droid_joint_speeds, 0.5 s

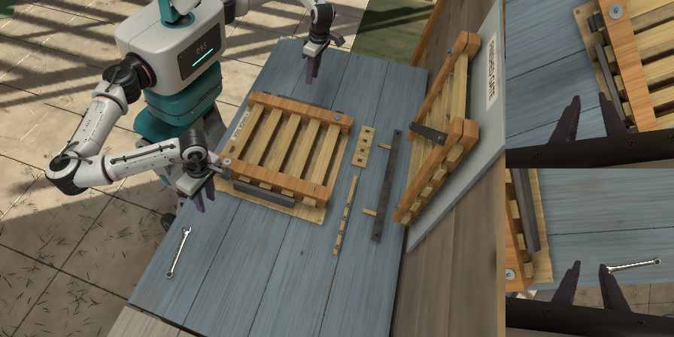R joints 84 71 -75 117 92 -99 46, 390 -330 129, 1 0 -100, 0 -100 0, 36. L joints 84 71 -75 117 93 -99 46, 389 329 129, 0 0 -100, 0 -100 0, 36. Torso joints 359. Base. Camera 791 -693 1023, -32 49 -81, 83 55 0

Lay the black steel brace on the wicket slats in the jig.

[0.00, 0.01, 0.00, 0.01, 0.00, 0.00, 0.00, 0.72, 0.00, -0.01, 0.00, 0.00, 0.00, 0.00, 0.00, 0.72, 0.000, -0.009, 0.001, -0.504]
